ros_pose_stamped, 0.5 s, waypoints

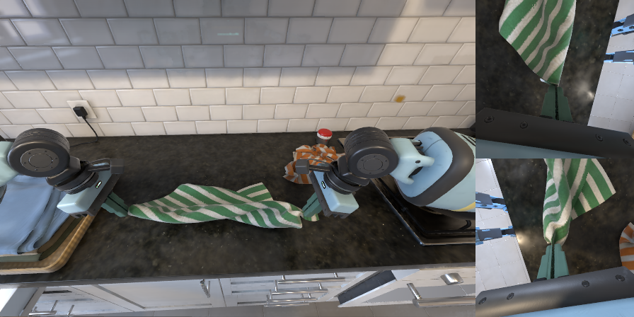R 387 -183 1011, 3 23 -97, 100 1 4, 2. L 387 297 1012, 4 -23 -97, -100 0 -4, 2. Base. Head 0 42. Camera 143 0 1411, 74 0 -67, 0 -100 0
right_pose: {position: {x: 0.3866, y: -0.1828, z: 1.0108}, orientation: {x: -0.698, y: -0.707, z: -0.094, w: 0.069}}
right_gripper: {position: 0.0024}
left_pose: {position: {x: 0.3867, y: 0.2970, z: 1.0116}, orientation: {x: 0.700, y: -0.705, z: 0.094, w: 0.067}}
left_gripper: {position: 0.0017}
base: {forward: 0.0000, left: 0.0000, turn_left: 0.000}
head: {pan: 0.001, tilt: 0.732}

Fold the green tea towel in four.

right_pose: {position: {x: 0.3296, y: -0.1822, z: 0.9696}, orientation: {x: -0.705, y: -0.700, z: -0.019, w: 0.109}}
right_gripper: {position: 0.0006}
left_pose: {position: {x: 0.3294, y: 0.2963, z: 0.9701}, orientation: {x: 0.707, y: -0.699, z: 0.023, w: 0.107}}
left_gripper: {position: 0.0000}
